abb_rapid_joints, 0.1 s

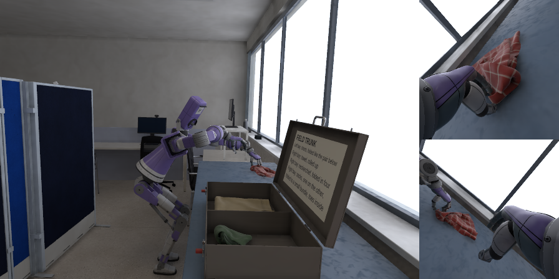R joints 148 57 -95 127 57 -63 66, 555 -125 213, 36 9 -93, 90 23 37, 60, tips 15 10 124, 21 84 126, 4 85 125, -12 85 122. L joints 117 30 -82 49 98 -52 -26, 731 178 15, 3 -2 -100, -78 63 -3, 28, tips 15 -26 124, 21 -69 125, 4 -70 125, -13 -67 122. Torso joints 286. Base. Camera 301 -2166 543, 1 99 -12, 100 -1 3
T_ROB_R: MoveAbsJ [148.5,57.4,-95.5,126.6,56.6,-63.0,66.4], vmax, fine, tool0;
T_ROB_R: g_MoveTo 59.9;
T_ROB_R: Set_thumb [14.8,9.7,124.5];
T_ROB_R: Set_index [21.1,84.3,125.5];
T_ROB_R: Set_middle [4.4,84.8,125.4];
T_ROB_R: Set_ring [-12.4,84.9,121.7];
T_ROB_L: MoveAbsJ [117.4,29.9,-82.3,48.8,98.5,-52.4,-26.1], vmax, fine, tool0;
T_ROB_L: g_MoveTo 27.9;
T_ROB_L: Set_thumb [15.3,-26.3,123.7];
T_ROB_L: Set_index [21.1,-68.6,124.9];
T_ROB_L: Set_middle [3.9,-69.8,124.6];
T_ROB_L: Set_ring [-12.7,-66.7,121.8];
Set_torso [286.0];
Set_base [0.0,0.0,0.0];

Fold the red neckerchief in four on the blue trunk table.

T_ROB_R: g_MoveTo 60.1;
T_ROB_R: Set_thumb [14.6,9.8,124.5];
T_ROB_R: Set_index [21.1,84.8,125.6];
T_ROB_R: Set_middle [3.9,85.1,125.4];
T_ROB_R: Set_ring [-12.4,84.7,121.7];
T_ROB_L: MoveAbsJ [117.3,30.0,-82.3,48.9,98.5,-52.3,-26.1], vmax, fine, tool0;
T_ROB_L: g_MoveTo 16.8;
T_ROB_L: Set_thumb [15.9,-33.5,122.4];
T_ROB_L: Set_index [21.1,-64.8,124.3];
T_ROB_L: Set_middle [3.9,-67.4,124.2];
T_ROB_L: Set_ring [-12.7,-64.4,121.8];
Set_base [0.0,-0.1,0.0];
